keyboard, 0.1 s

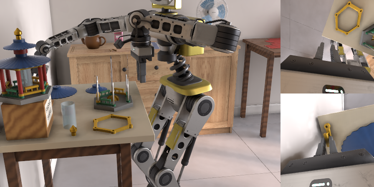R -584 525 1699, -37 93 -6, 91 38 15, 13. L -4 345 1163, 0 100 0, -27 0 96, 22. Base. Camera 1358, -1 33 94, 100 2 0

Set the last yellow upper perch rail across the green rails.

R> d4 r15 s9 x13
